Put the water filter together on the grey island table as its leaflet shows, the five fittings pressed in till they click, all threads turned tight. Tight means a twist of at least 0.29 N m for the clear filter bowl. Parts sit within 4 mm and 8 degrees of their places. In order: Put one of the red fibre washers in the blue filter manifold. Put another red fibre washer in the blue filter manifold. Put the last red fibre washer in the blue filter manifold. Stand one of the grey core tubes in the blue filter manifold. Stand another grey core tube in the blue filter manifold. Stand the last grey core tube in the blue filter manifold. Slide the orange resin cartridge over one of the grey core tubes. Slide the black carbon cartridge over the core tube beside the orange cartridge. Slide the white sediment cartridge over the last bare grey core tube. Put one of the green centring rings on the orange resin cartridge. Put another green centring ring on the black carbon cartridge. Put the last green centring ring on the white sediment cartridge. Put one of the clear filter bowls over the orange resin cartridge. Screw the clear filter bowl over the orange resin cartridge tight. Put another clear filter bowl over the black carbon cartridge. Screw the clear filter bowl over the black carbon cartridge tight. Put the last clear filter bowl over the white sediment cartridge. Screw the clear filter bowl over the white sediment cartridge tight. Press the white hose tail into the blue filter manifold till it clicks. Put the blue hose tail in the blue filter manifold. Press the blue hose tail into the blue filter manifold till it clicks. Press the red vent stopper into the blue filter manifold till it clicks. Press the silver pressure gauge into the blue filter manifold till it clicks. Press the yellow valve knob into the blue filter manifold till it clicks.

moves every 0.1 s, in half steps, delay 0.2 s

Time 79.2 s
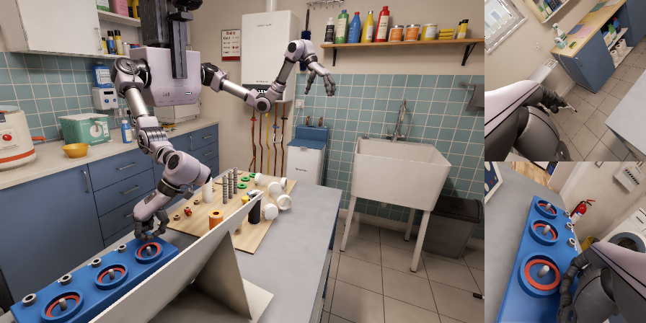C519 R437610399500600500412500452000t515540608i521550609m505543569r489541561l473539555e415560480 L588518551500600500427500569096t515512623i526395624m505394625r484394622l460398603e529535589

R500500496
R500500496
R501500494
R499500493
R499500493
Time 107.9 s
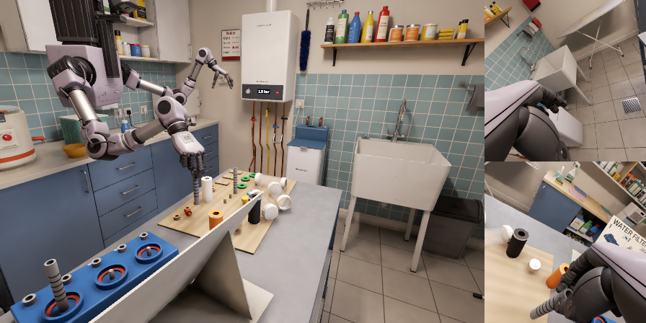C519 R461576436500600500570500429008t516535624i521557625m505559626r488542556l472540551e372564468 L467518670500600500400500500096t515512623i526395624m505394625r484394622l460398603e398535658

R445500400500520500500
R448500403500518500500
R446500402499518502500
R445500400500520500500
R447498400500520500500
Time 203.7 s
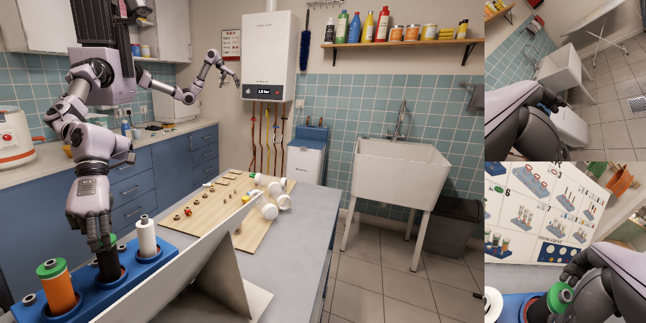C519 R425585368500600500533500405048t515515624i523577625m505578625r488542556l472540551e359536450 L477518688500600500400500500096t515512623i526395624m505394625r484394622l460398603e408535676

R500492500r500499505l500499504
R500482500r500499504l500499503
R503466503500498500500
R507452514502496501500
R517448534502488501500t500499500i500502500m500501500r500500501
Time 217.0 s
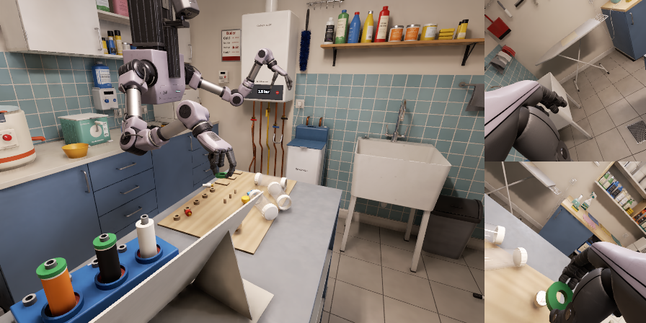C519 R482575440504599488584490447037t515521624i523573626m505573625r488542556l472540551e394564491 L559518658500600500405500531096t515512623i526395624m505394625r484394622l460398603e490535667

R428500414494534499500
R428500414494534499500
R430500417496532500500
R431500415496532500500
R430500414494532499500
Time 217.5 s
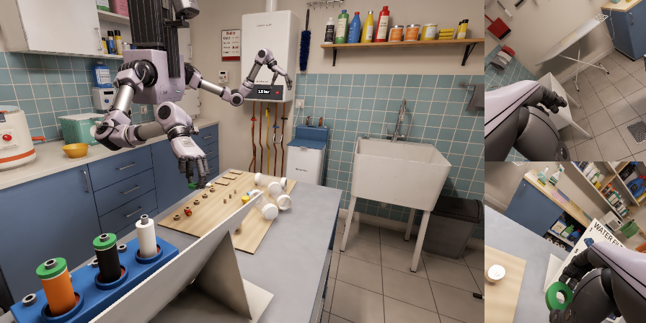C519 R464575418501599483565486426037t515521624i523573626m505573625r488542556l472540551e378555480 L559518658500600500405500531096t515512623i526395624m505394625r484394622l460398603e490535667

R430500417494532499500
R431500420495530502500
R438500425495530502500
R453504441496522500500
R468508461497516501500
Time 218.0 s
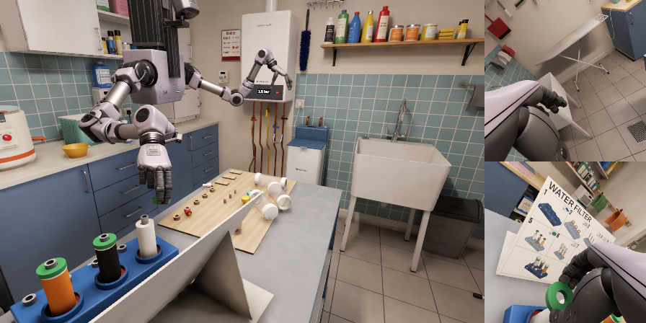C519 R445575396496598480542483411037t515521624i523573626m505573625r488542556l472540551e369545473 L559518658500600500405500531096t515512623i526395624m505394625r484394622l460398603e490535667

R484510482497508501500
R496512494
R500512500
R500508500
hold
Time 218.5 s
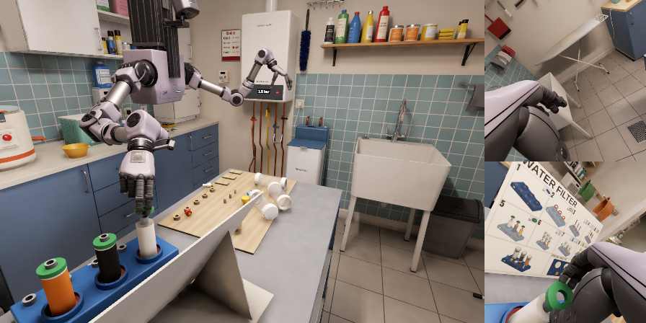C519 R439578389494597479533482407037t515521624i523573626m505573625r488542556l472540551e370545473 L559518658500600500405500531096t515512623i526395624m505394625r484394622l460398603e490535667

hold
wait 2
R499504502501500498500
R499506502
R497506501499500497500
R498504499499500497500
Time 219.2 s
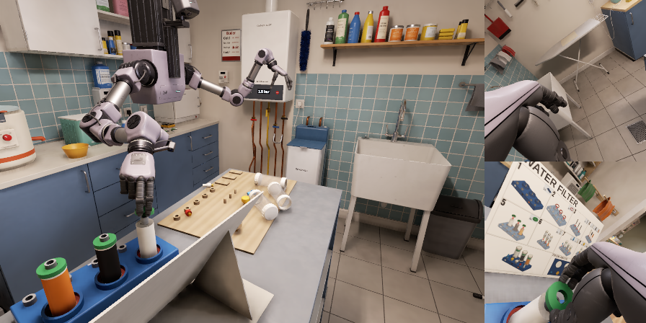C519 R439579389494597478533482407037t515521624i523573626m505573625r488542556l472540551e370545473 L559518658500600500405500531096t515512623i526395624m505394625r484394622l460398603e490535667

R498504499501500498500
R500506500
hold
R500504500
R499502497
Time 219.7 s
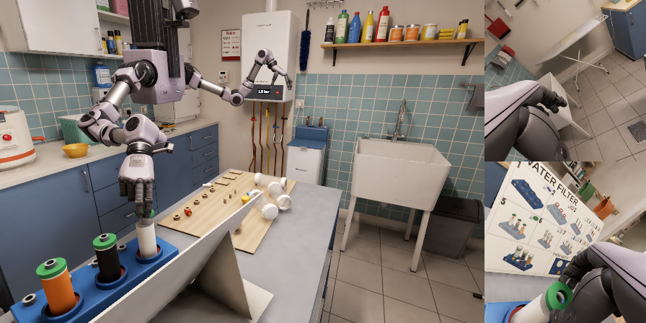C519 R439580389496598479532481407037t515521624i523573626m505573625r488542556l472540551e369545473 L559518658500600500405500531096t515512623i526395624m505394625r484394622l460398603e490535667

hold
R500500496
R500502496503500499500
R499502497507500499500t501512498r500501500l500501499
R499502497511500496500
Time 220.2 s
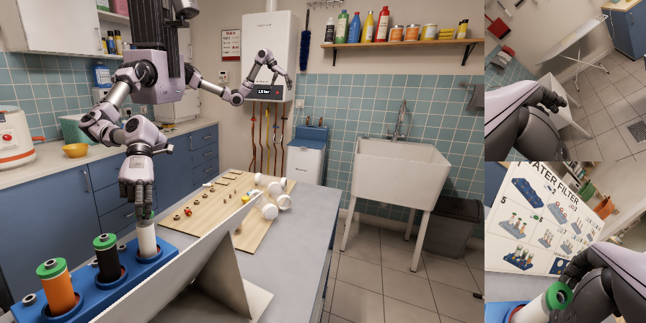C519 R439581388496598479533481407037t515521624i523573626m505573625r488542556l472540551e369545473 L559518658500600500405500531096t515512623i526395624m505394625r484394622l460398603e490535667

R499502497513500495500
R499506497515500496500
R499506497515500496500
R499506497515500496500
R499506497512500497500
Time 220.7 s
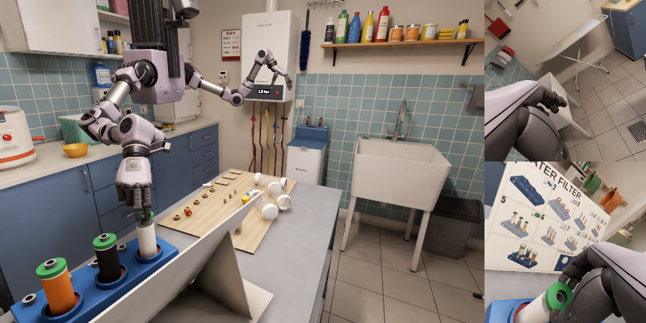C519 R439582388498599488532489406037t515521624i523572626m505573625r488543556l472540551e370544472 L559518658500600500405500531096t515512623i526395624m505394625r484394622l460398603e490535667

R501508498511500496500
R501510498508500497500
R499510497504500500500
R500510500
R500508500
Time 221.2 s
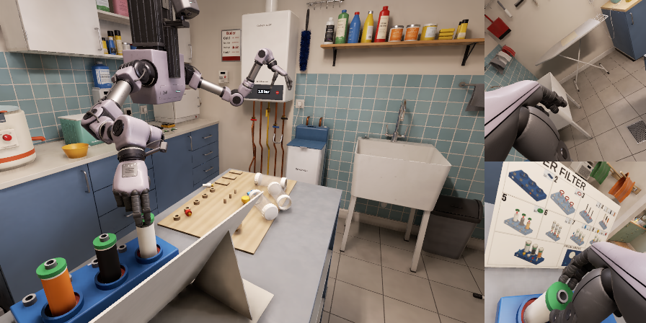C519 R439584388502600499532499405037t515521624i523572626m505573625r488543556l472540551e373543471 L559518658500600500405500531096t515512623i526395624m505394625r484394622l460398603e490535667

R500504500500500500500
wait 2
Rt501506499i500496499m500497499
Rt500501500i500500501m500500501
Rt500499500i500501500m500501500
Ri500501500m500501500
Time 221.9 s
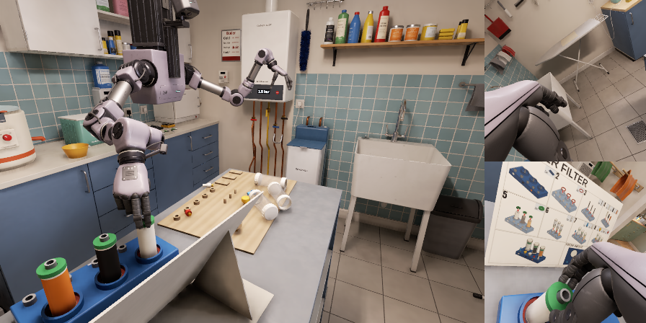C519 R439585388502600500532500405038t515520624i523572625m505573625r488543556l472540551e374543472 L559518658500600500405500531096t515512623i526395624m505394625r484394622l460398603e490535667

Rt500499500m500501500
Rt500499500i500501500m500501500
Rt500495500i501505500m500505500
Rt500496500r500498504l500499504
Rm500503500r500497506
Rr500497507l500499504
Rr500499506l500499504
